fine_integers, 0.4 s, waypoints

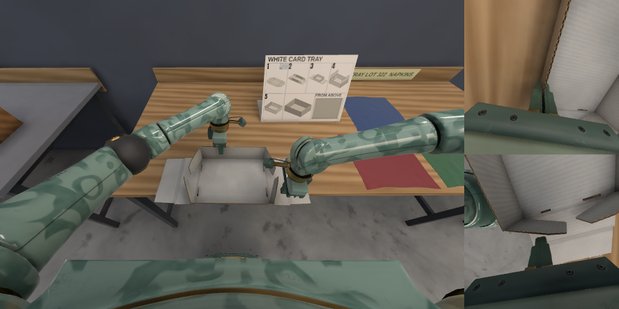R 349 -181 63, -1 3 -100, 100 -7 -1, 0. L 528 46 51, -13 1 -99, -99 1 13, 2. Base. Head 0 54. Camera 136 0 571, 58 0 -81, 0 -100 0
34861,-18068,6287,-22721,-21252,-210,0,52838,4596,5074,21537,-21674,-1480,201,0,0,0,13,9478

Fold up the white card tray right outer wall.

34560,-19962,7041,-24385,-17415,143,0,52956,4620,5007,21538,-21805,-1347,2,-4,-4,-1,10,9478
